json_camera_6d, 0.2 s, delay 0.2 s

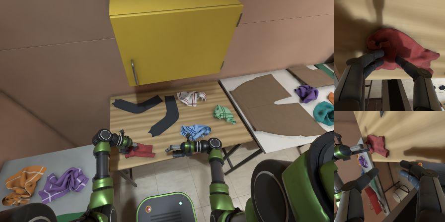R 27 237 827, -77 36 53, 64 46 62, 46, tips 0 -32 146, 12 31 147, -12 31 147. L -227 242 892, 10 56 82, 97 -24 4, 23, tips 0 20 145, 12 -20 146, -12 -20 146. Base. Head -9 54. Camera 1678, 0 -58 -81
{"right": {"position": [0.027, 0.237, 0.827], "rotation": [0.019, -0.812, 0.583, 0.639, 0.458, 0.618], "gripper": 0.046, "thumb": [0.000, -0.032, 0.146], "index": [0.012, 0.031, 0.147], "middle": [-0.012, 0.031, 0.147]}, "left": {"position": [-0.227, 0.242, 0.892], "rotation": [-0.223, -0.793, 0.568, 0.969, -0.242, 0.043], "gripper": 0.023, "thumb": [0.000, 0.020, 0.145], "index": [0.012, -0.020, 0.146], "middle": [-0.012, -0.020, 0.146]}, "base": [0.000, 0.000, 0.000], "head": [-0.152, 0.951]}

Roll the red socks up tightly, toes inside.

{"right": {"position": [0.027, 0.237, 0.827], "rotation": [0.019, -0.812, 0.583, 0.639, 0.458, 0.618], "gripper": 0.046, "thumb": [0.000, -0.032, 0.146], "index": [0.012, 0.032, 0.147], "middle": [-0.012, 0.031, 0.147]}, "left": {"position": [-0.226, 0.242, 0.892], "rotation": [-0.225, -0.793, 0.566, 0.945, -0.320, -0.074], "gripper": 0.024, "thumb": [0.000, 0.018, 0.145], "index": [0.012, -0.021, 0.146], "middle": [-0.012, -0.021, 0.146]}, "base": [0.000, 0.000, 0.000], "head": [-0.152, 0.949]}
